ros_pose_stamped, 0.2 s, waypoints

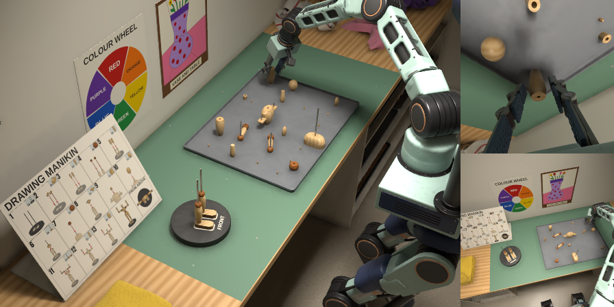R 679 -373 64, 36 -20 -91, 49 87 0, 45. Base. Camera -173 1364 1339, 38 -65 -65, -86 -51 0
pose: {position: {x: 0.6793, y: -0.3730, z: 0.0636}, orientation: {x: 0.249, y: 0.945, z: -0.054, w: 0.202}}
gripper: {position: 0.0448}
base: {forward: 0.0000, left: 0.0000, turn_left: 0.000}

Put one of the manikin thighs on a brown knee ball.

pose: {position: {x: 0.6795, y: -0.3727, z: 0.0634}, orientation: {x: 0.250, y: 0.946, z: -0.054, w: 0.200}}
gripper: {position: 0.0049}
base: {forward: -0.0001, left: -0.0003, turn_left: 0.000}
